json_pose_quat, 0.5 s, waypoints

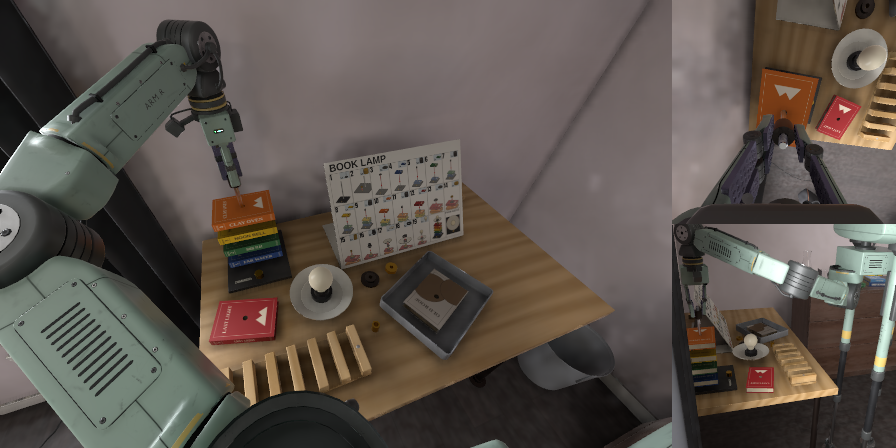R 788 27 287, 0 0 -100, -99 -13 0, 25. Base. Head -20 44. Camera 233 -27 621, 68 -24 -70, -33 -94 0
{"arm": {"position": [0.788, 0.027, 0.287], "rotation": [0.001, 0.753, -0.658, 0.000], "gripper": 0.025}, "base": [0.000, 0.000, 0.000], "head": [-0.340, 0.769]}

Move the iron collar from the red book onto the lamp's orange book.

{"arm": {"position": [0.788, 0.027, 0.281], "gripper": 0.019}, "head": [-0.340, 0.768]}
